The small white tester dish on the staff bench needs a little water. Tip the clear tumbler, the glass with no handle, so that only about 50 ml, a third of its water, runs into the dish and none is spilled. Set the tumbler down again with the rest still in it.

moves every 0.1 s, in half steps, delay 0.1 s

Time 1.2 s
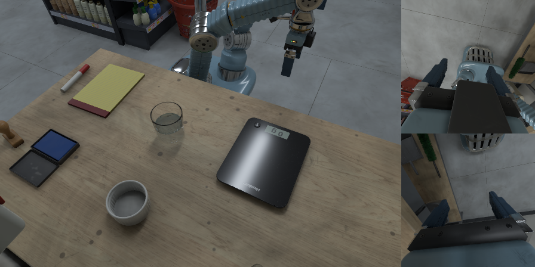C551 R563639434500600500549500587094e493615451 L612632522500600500451500413094e561614568

hold
R498496501
hold
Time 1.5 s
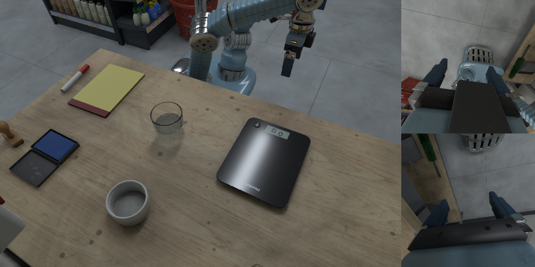C551 R563639434500600500549500587094e493615451 L612632522500600500451500413094e561615568

R499496496501494498500
R500494492502486493500
R497490484502472485500
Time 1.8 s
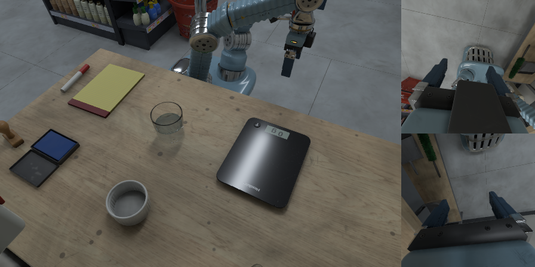C551 R563639434500600500548500588094e493615451 L612632522500600500451500413094e561615568

R498484478501460477500
R492478467497446470500
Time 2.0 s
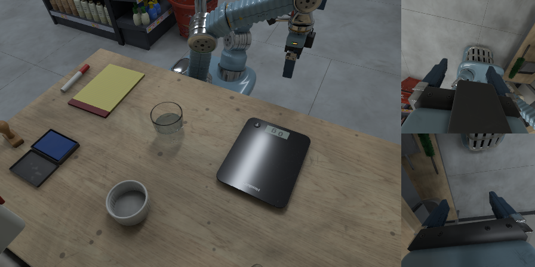C551 R563638432507600502536496593094e489615450 L612632522500600500451500413094e561615568

R490472457489434464500
R479466450477430459500
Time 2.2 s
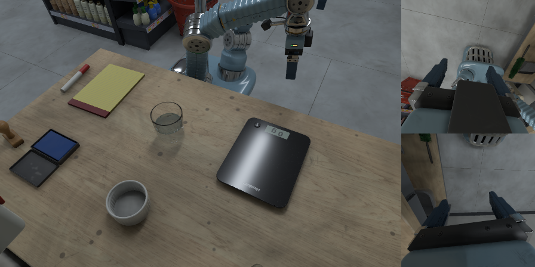C551 R563637429514599503522494597094e487615450 L612632522500600500451500413094e561615568

R470460442464432456500
R455454438449440461500
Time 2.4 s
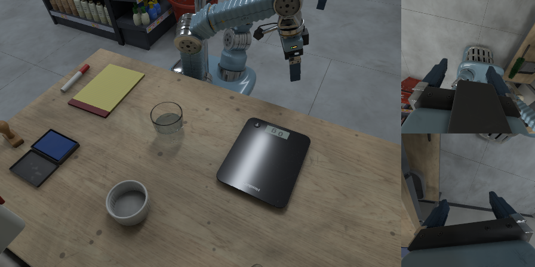C551 R560633423531595500491503600094e475615451 L612632522500600500451500413094e561615568

R439448433435450465500 L501496502
R417446431424466476500
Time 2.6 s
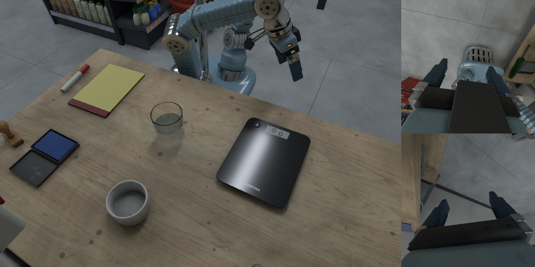C551 R557630418542591494476518596094e470615452 L612632522500600500451500413094e561615568

R397444426416484489500
R381448429413500509500 L498498501
